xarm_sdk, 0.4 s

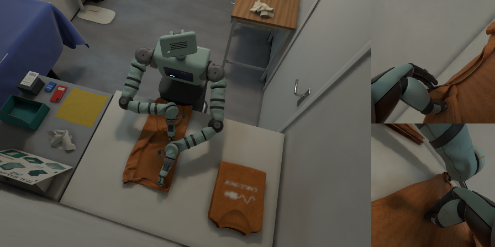R 488 63 14, 19 4 -98, 96 19 19, 0, tips 10 40 102, 17 35 103, 2 40 105. L 764 90 34, 58 0 -81, -81 0 -58, 37, tips 12 -14 104, 18 -63 106, 4 -64 105. Base. Camera 936 275 1315, -40 -11 -91, -29 96 1
right.set_servo_cartesian([488.0, 62.7, 14.4, 169.0, -0.2, 101.5])
right.set_gripper_position(0)
right.move_thumb(9.9, 39.9, 102.0)
right.move_index(17.3, 34.9, 102.7)
right.move_middle(1.8, 40.2, 104.6)
left.set_servo_cartesian([763.5, 90.1, 33.7, -144.4, 0.2, -90.0])
left.set_gripper_position(388)
left.move_thumb(12.3, -14.1, 104.4)
left.move_index(18.1, -63.2, 105.8)
left.move_middle(3.8, -63.8, 105.4)
base.move(0.0, 0.0, 0.0)

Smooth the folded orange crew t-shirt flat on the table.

right.set_servo_cartesian([488.1, 62.6, 12.7, 169.1, -0.2, 101.5])
right.move_thumb(15.6, 57.6, 93.0)
right.move_index(15.2, 23.2, 95.9)
right.move_middle(3.9, 32.4, 100.3)
left.set_servo_cartesian([759.9, 90.0, 30.3, -144.4, 0.2, -90.0])
left.set_gripper_position(236)
left.move_thumb(12.4, -20.1, 104.4)
left.move_index(18.1, -51.7, 105.9)
left.move_middle(3.8, -55.7, 105.5)
base.move(0.2, 0.0, 0.0)
